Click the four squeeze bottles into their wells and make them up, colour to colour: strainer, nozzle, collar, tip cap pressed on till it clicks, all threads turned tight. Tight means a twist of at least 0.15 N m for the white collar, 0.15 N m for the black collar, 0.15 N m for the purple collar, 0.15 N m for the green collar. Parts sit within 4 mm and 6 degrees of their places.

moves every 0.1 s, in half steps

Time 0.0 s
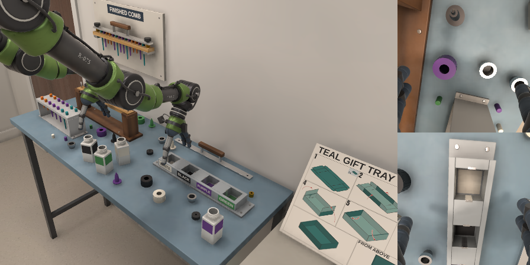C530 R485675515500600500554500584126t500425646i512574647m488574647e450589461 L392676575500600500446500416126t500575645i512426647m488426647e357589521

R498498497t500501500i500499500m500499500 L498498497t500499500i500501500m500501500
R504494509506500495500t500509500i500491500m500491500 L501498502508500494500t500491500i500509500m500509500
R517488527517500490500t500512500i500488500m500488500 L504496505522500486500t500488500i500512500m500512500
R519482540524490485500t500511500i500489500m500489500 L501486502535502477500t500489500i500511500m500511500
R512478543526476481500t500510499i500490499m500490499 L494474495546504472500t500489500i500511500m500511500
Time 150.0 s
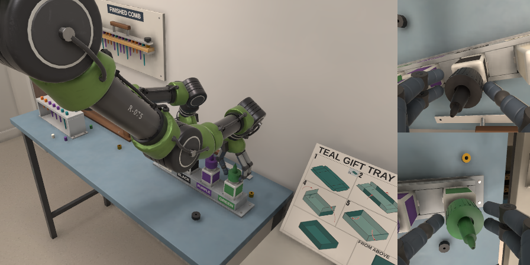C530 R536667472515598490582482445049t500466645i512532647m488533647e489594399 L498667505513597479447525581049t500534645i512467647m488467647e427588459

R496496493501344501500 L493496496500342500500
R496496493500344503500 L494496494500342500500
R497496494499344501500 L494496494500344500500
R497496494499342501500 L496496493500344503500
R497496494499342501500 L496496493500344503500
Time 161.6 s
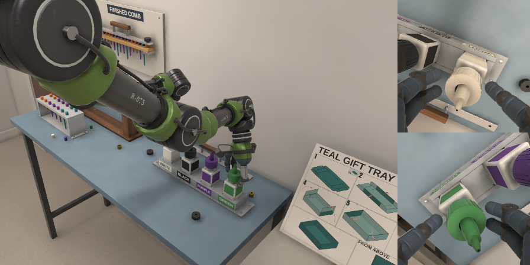C530 R537669471492598517461481590053t500465645i512535646m488535647e488588407 L480665522517598493409518537053t500536645i512465647m488465647e420590466

R499474499499384499500 L497498494501346501500
R499450499499414499500 L497496494500344503500
R497430500500430500500 L497498494499342501500
R493424504501430501500 L500496494499342501500
R487428507501424501500 L499496496499344501500
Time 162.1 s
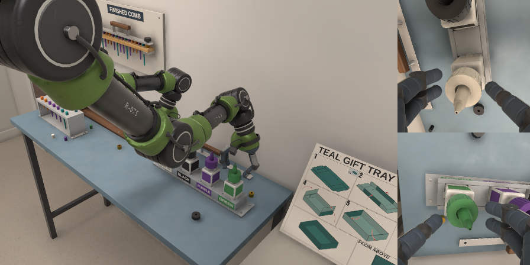C530 R536660472484598508414482547053t500465645i512535646m488535647e484594402 L480666522514598511423518438054t500536645i512465647m488465647e423584471

R482436513501420501500 L500496497499344501500
R475450520500418503500 L500496497499344499500
R468464527501418504500 L500498497499342499500
R462484536501418504500 L500498497499342499500
R461500537501418504500 L500498497499342499500
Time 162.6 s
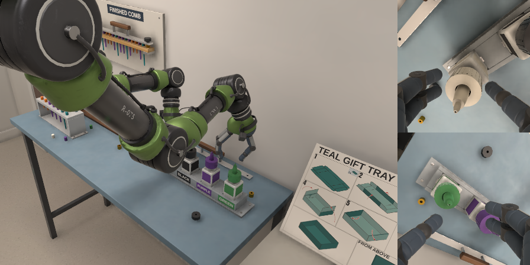C530 R532651475480598500402480500053t500465645i512535646m488535647e481596401 L481665522499598518506518402054t500536645i512465647m488465647e418589470

R459514536500418503500 L500498497499342499500
R459522536500418503500 L500498500499342499500
R458528537500418503500 L500498500499344499500
R456534538500418503500 L499498501500344497500
R455540540500422503500 L497498500500344497500
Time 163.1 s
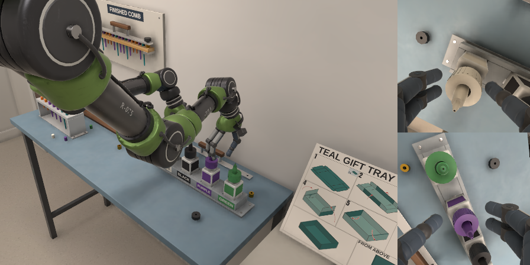C530 R524655484482597487421477443053t500465645i512535646m488535647e479594404 L480665522482598506593518468054t500536645i512465647m488465647e411596465

R455544537499428501500 L499498501501348499500
R466548528499446501500 L500498500500368497500
R479546516500466500500 L501498499501394499500
R489534506 L501498499501432499500
hold
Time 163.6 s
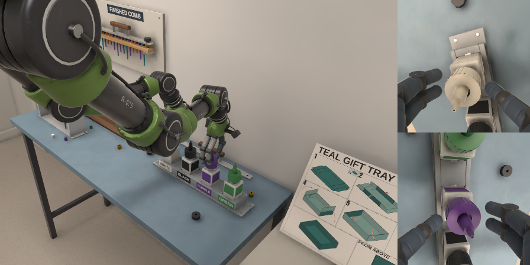C530 R518664489487597480446476420053t500465645i512535646m488535647e479591409 L480666523485598491585518549054t500536645i512465647m488465647e409599461

hold
R500500497
hold
hold
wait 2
Rt500504500i500496500m500496500 L500498497t500496500i500505500m500504500
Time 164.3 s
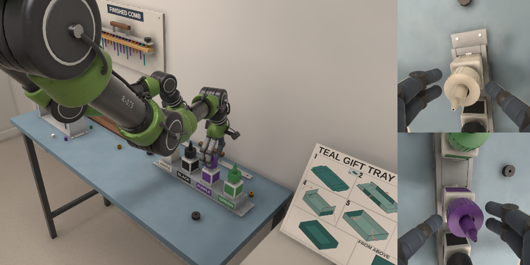C530 R518665489487597480446476419053t500465645i512535646m488535647e479591409 L480666523485598490582518554054t500536645i512465647m488465647e409599461

R500498497i500495500m500495500 L501498496500502500500t500495500m500505500
Rt500504500 Li500505500m500505500
Rt500504500i500495500m500495500 Lt500495500i500506500m500505500
Rt500504500i500495500m500495500 Lt500495500i500506500m500505500
R499498499500504500500t500504500m500495500 L499498499500502500500t500495500i500506500m500505500
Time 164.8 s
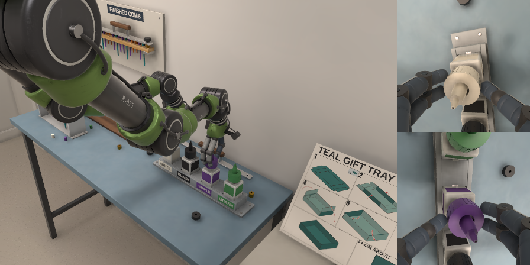C530 R518665489487597480446476419042t500470645i512529646m488529647e479591409 L481666522485598490583518553040t500529645i512472647m488471647e410599461

R500500497500514500500t500504500i500501500m500499500 L500498497500514500500t500495500i500506500m500505500
R501502499500532500500t500500501i500499500m500499500 L500502497500532500500t500499500i500502499m500501500
R503506497500560500500t500503499i500497499m500497499 L501504496500560500500t500496499i500504499m500503499
R504506496500586500500t500504499i500494499m500494499 L501506496500586500500t500494498i500505498m500504499
R503504494500614500500i500495499m500495499 L501504493500614500500i500506498m500505498
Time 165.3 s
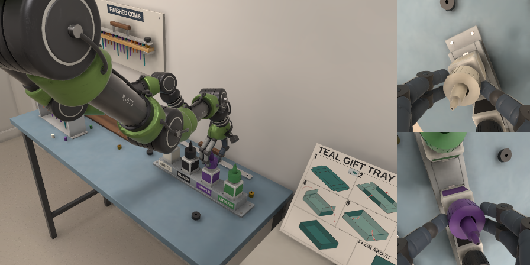C530 R518666489482597484427476436038t500473645i512528646m488528647e479590410 L481666522483598495594518530037t500527645i512473647m488473647e410598462

R504502493500634500500t500504499m500494499 L501504493499634499500m500505499
R503502492500646500500m500495499 L500502492499646499500i500506499
R503502492499652499500 L500502492499652499500
R500500492499654499500 L497502492499654499500
R499500490499654499500 L496502493499656499500
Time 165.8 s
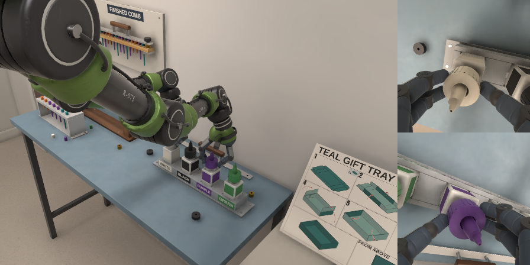C530 R518666488476597509409475532037t500473645i512528646m488527647e480587413 L481666522487598513572519434036t500527645i512473647m488473646e413594466

R496500490499654499500 L494502492497654500500
R494500492499654499500 L493502493497654500500
R493500493497654500500 L494502494499654501500
R493500493499654501500 L493502496499654501500
R491500494499654501500 L493502496499654501500
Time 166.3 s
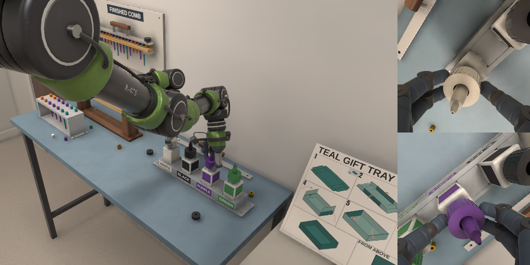C530 R518667488494597524472475593037t500473645i512527646m488527646e481583416 L480666521503598518489519402036t500527645i512474647m488474646e419587471

R492500497499654501500 L492502497500654503500
R492500497499654501500 L493502499500654503500
R492500500500654503500 L492502500500654503500
R492500500500654503500 L493502501500656503500
R493500501501654504500 L494502503501656504500
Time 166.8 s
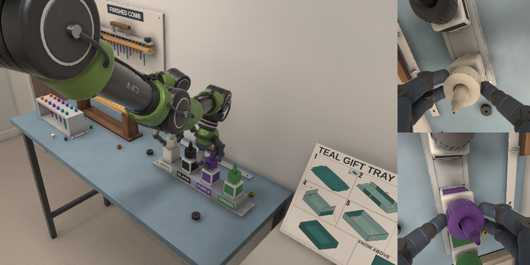C530 R517667488519597515573475564037t500472645i512527646m488526646e483581416 L480666522518598505407519470036t500527645i512474647m488474646e422585470

R493500504503654503500 L496502501503656503500
R494500506503654503500 L497502503503654503500
R496500507501654501500 L497502503503654503500
R497500506501654501500 L500502503503654503500
R500500506501654501500 L501502504504656501500
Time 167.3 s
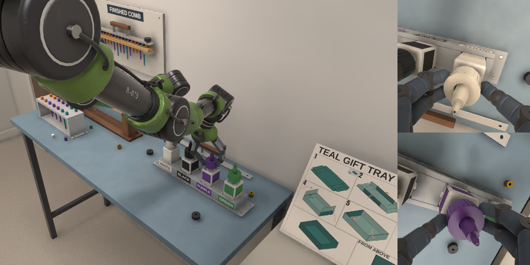C530 R517667489524597494594475478037t500472645i512527646m488526646e483585414 L480666522515598489420519558036t500527645i512474647m488474646e419591465

R500500506503654500500 L503502503503656500500
R503500506503654500500 L503502503503654500500
R504500504503654500500 L504502501503654500500
R506500503503654500500 L506502500503654497500
R504500501501648499500 L504504499503648497500
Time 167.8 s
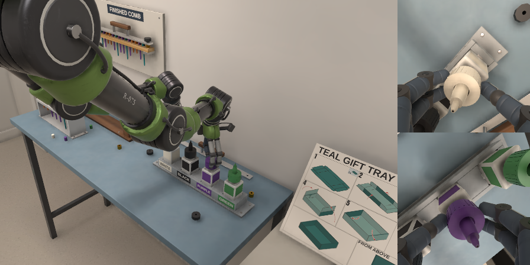C530 R517667489504597476518475405037t500472645i512527646m488527646e481589410 L480667523496598482520519596036t500527645i512474647m488474646e413597461

R503500500501620499500 L503502497503622497500
R501500499501586499500 L501502496503588497500
R501500499503550500500 L500502497503550497500
L500502497501524499500
hold
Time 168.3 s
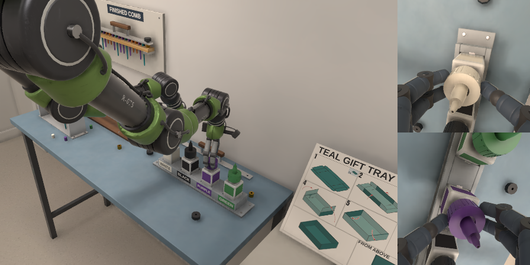C530 R518667489493597478471476407037t500473645i512528646m488527646e479590409 L481667522489599487564517575036t500527645i512474647m488474646e410599460

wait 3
Rt500502500i500498500m500498500 Lt500497500i500503500m500502500
R500500497499498499500t500499500i500499500m500499500 L499502499500498500500t500501500i500501500m500501500
Rt500498500i500502500m500502500 Lt500502500i500499500m500498500
Rt500497500i500503500m500503500 Lt500503500i500497500m500497500
Rt500496500i500504500m500504500 Lt500504500i500496500m500496500
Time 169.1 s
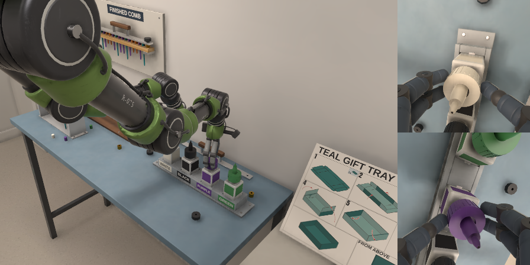C530 R518667489493597477471476407040t500472645i512529646m488529647e479590409 L480667522489598487564517575039t500529645i512473647m488473647e410599460

R497498497500492500500 L500500497500492500500t500505500i500494500m500495500
R494496497500454500500t500497500m500503500 L497498497500452500500
R493496496500408500500t500498500 L494496497500408500500
R490496496501370501500t500498501i500501500 L493496499500370500500
R492498497501352501500 L494496500500354500500
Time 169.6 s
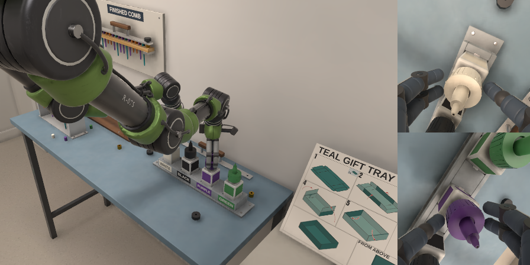C530 R517667489502597475507475403048t500467645i512532646m488533647e480590409 L480667522494598483532518593050t500534645i512467647m488467647e411599460

R492498497501346501500 L497496500503348500500
R494498497501346501500 L496498499503346500500
R493496496501346501500 L496498499503344500500
R494496494501346501500 L494496497501344501500
R494496492501344501500 L494496497501344501500
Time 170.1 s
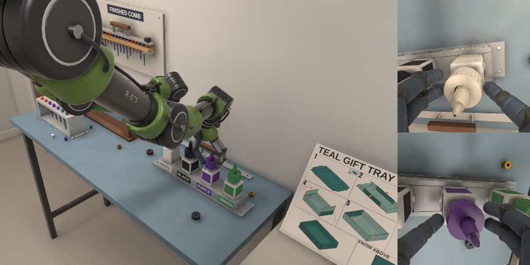C530 R517667489522597489587475458049t500466646i512532646m488533647e482587412 L480667522512598486435518574050t500534645i512467647m488467647e417593463

R497494492500344503500 L494496494500346503500
R497496489499344501500 L494496494499346501500
R499496490499346501500 L497496494499346501500
R499496490499346501500 L497496494499346501500
R500496492499346501500 L497496494499344501500
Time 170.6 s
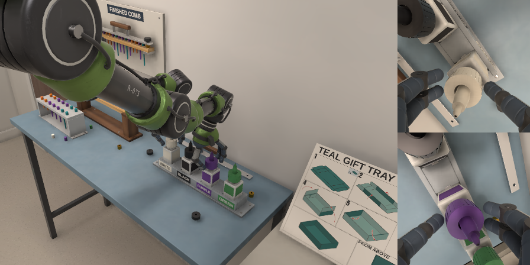C530 R517667488520597514580475555049t500466646i512532646m488533647e483583415 L480667522518598503404518480050t500534645i512467647m488467647e423585469

R500494492499346501500 L496496493499344501500
R501496493500346500500 L497494494499344501500
R501496493500346500500 L499494493499346501500
R503496494500346500500 L500494494499346501500
R504496496499344499500 L500496494499346501500
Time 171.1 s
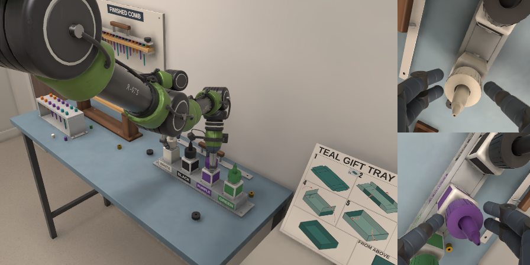C530 R517667488498597525492475596049t500466646i512532646m488533647e482583416 L480667522505598517469518407050t500534645i512467647m488467647e421585472

R503496497499344499500 L501496496499344499500
R503496500499344499500 L501498496499344499500
R501498499499346499500 L500496497499344499500
R503496500500346497500 L500496500499346499500
R501496501501346499500 L500496500499346499500
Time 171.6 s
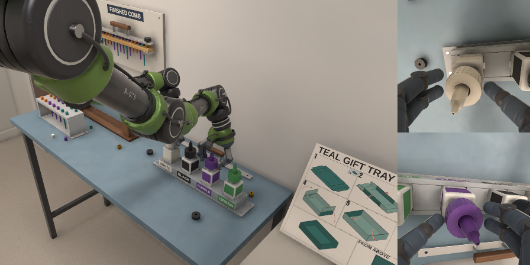C530 R518666489477597510412475540049t500466646i512532646m488533647e480586413 L480666522488598513566518427050t500534645i512467647m488467647e414593468

R499496501501344499500 L500498500500346497500
R500496503501348499500 L501496499501350499500
R499498501501368499500 L501496499501368499500
R500498500501396499500 L501496499501396499500
R500496500501434499500 L501498499500434497500
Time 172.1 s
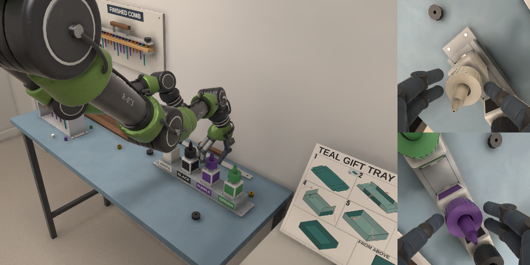C530 R518666489478597487417475451049t500466646i512532646m488533647e479590410 L480666522482598498598518513050t500534645i512467647m488467647e410598462

R501498499501466499500
R500498497
L497498497500496500500
hold
hold
